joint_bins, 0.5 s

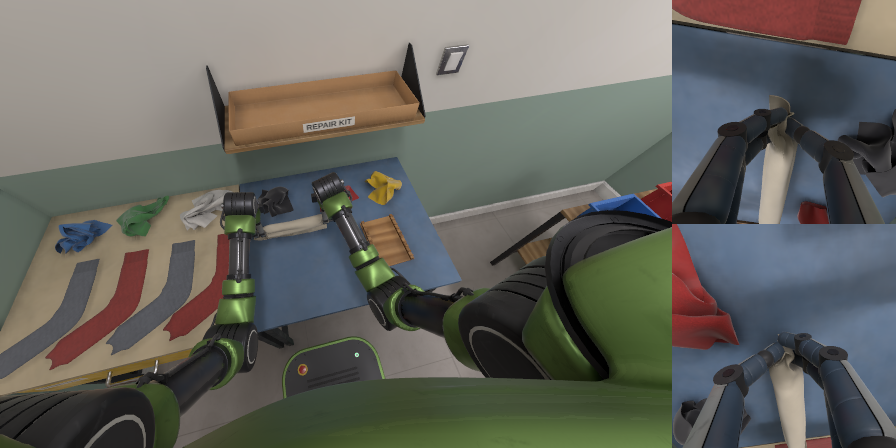R joints -15 15 94 -10 -74 -165, 592 -99 848, -7 0 -100, -100 1 7, 0, tips 0 -7 146, 12 2 146, -12 9 147. L joints -10 13 96 -8 -74 -167, 588 148 848, -7 0 -100, 100 6 -7, 0, tips 0 6 146, 12 -5 147, -12 -8 147. Torso joints 613. Base. Camera 101 -16 1604, 51 -12 -85, -23 -97 0

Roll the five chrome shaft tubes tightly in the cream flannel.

123 105 141 125 137 135 0 128 128 128 128 128 128 128 128 128 125 105 141 126 137 133 0 128 128 128 128 128 128 128 128 128 128 128 128 128
